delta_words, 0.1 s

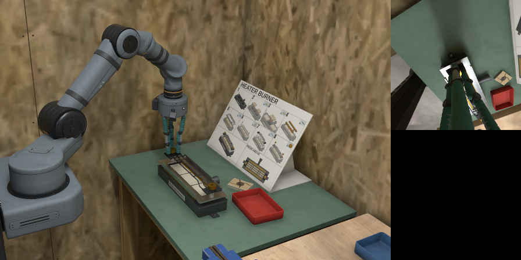R -57 724 1478, 1 100 1, 70 -1 71, 25. Base. Camera 826, 1 40 92, 100 -3 0

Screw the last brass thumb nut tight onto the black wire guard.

R right 1 tipaway 0 close 10 B500500500
